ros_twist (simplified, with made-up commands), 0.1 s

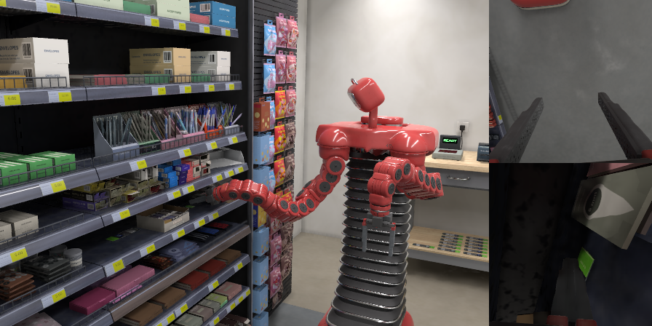R 514 -723 32, 10 -94 -34, -21 32 -93, 0. L 654 169 10, 0 0 -100, 0 100 0, 80. Camera 2225 481 633, -86 -47 -20, -48 88 0

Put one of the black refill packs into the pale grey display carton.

right_twist: {linear: {x: 0.019, y: -0.111, z: 0.004}, angular: {x: -0.11, y: -0.01, z: -0.05}}
right_gripper: {position: 0.000}
left_twist: {linear: {x: 0.000, y: 0.000, z: 0.000}, angular: {x: 0.00, y: 0.00, z: 0.00}}
left_gripper: {position: 0.080}
